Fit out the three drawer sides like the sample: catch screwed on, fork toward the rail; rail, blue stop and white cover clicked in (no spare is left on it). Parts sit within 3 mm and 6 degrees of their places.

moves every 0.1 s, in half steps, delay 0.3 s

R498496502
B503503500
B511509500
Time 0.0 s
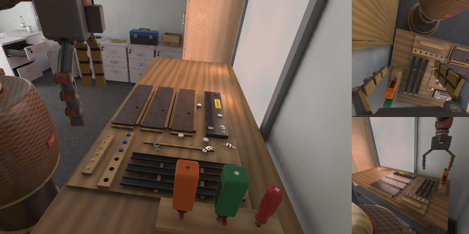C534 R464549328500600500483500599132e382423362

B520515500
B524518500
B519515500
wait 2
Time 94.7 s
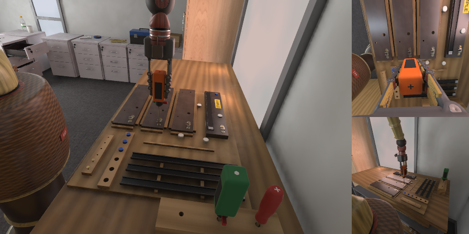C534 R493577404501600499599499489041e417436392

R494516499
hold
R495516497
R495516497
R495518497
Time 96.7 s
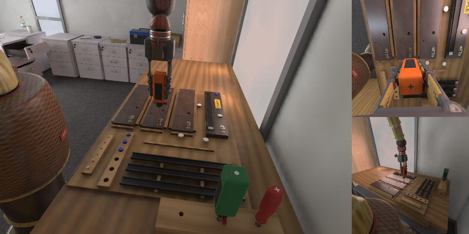C534 R493578404501600499599499490041e418436392

R494482499
R494468507
R498462518
R499472531
R504488540
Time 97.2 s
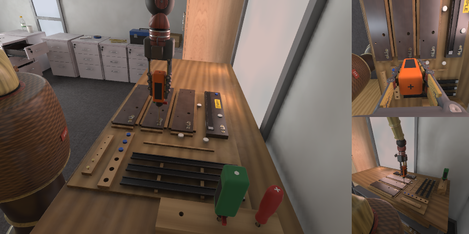C534 R493576405501600499599499488041e415435392

R506504536
R505512526
R502512511
R498506500
R499502496
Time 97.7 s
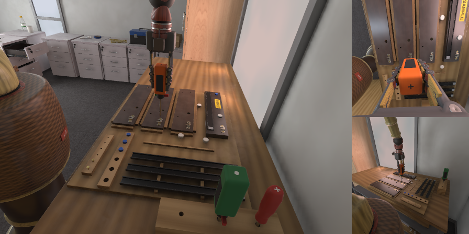C534 R494575413501600499599499488041e416436395

R497502497
R498504500
R498504500
R498502498
hold
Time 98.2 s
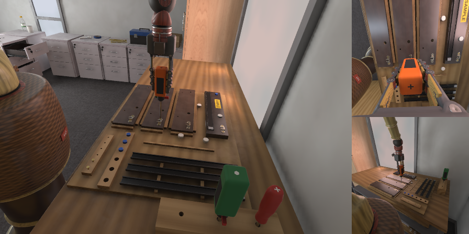C534 R494577414501600499599499488041e417436396

R497506495
R497506497
R497510497
R497514497
R497516497
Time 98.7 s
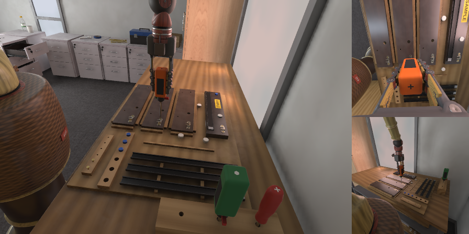C534 R494578414501600500599499488041e418437396

hold
R495518497
R495518497
hold
R495518497
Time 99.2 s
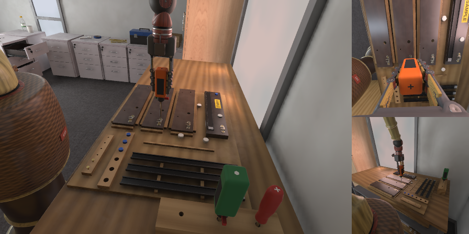C534 R494578414501600499599499489041e419437396

R495520497
hold
hold
hold
hold
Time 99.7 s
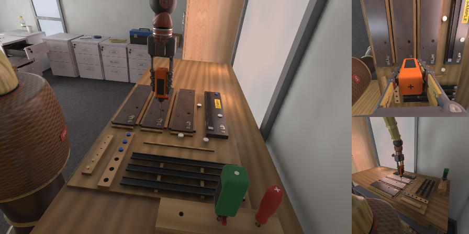C534 R494578414500600499599499490041e419438396

hold
hold
R495520497
hold
hold
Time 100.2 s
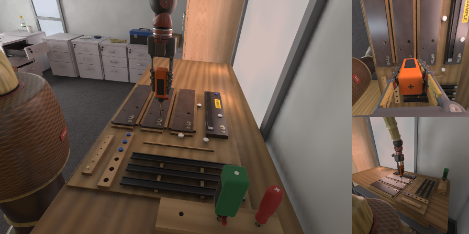C534 R494578414500600499599500489041e419438396

hold
hold
R493498496
R491476494
R487448485
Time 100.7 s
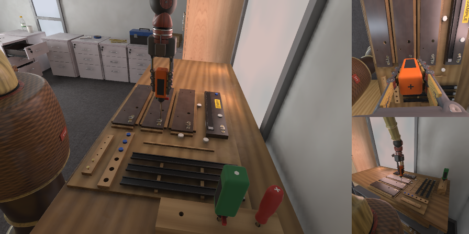C534 R494578414500600499599500490041e419438396

R475428472
R456438447
R438462427
R431482413
R433490412
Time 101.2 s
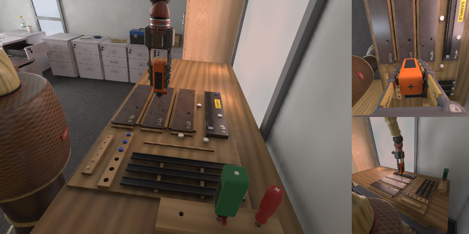C534 R490568409502600500599498488041e409431392

R431496413
R431498413
R429498413
R429496411
R429496411
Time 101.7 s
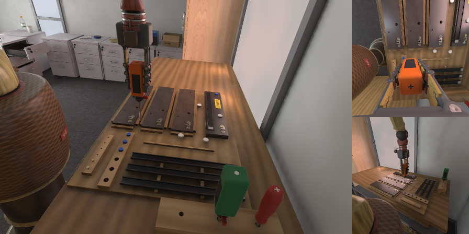C534 R473566388501600500599499488041e394425384

R429496413
R431498413
R431502413
R436516420
R445530433
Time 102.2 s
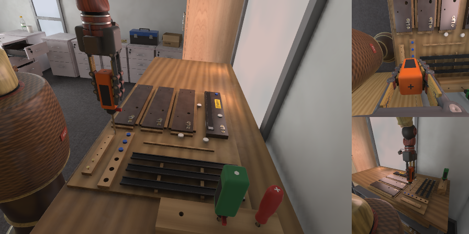C534 R456566366502600500599498488041e381423379

R465542455
R484542478
R495526495
hold
hold
